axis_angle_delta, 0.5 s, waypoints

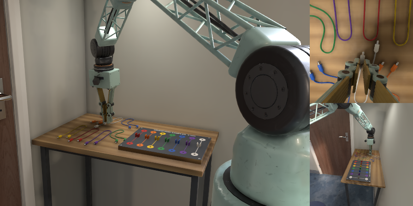R 750 -682 841, -2 -9 -100, 99 -15 0, 10. Base. Camera 85 531 1284, 32 -91 -25, -94 -34 3

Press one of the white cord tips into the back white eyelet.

position: -1.0 -9.3 10.1; rotation: -0.99 0.16 0.01 11.4; gripper: 0.6
base: 0.0 -0.1 0.0
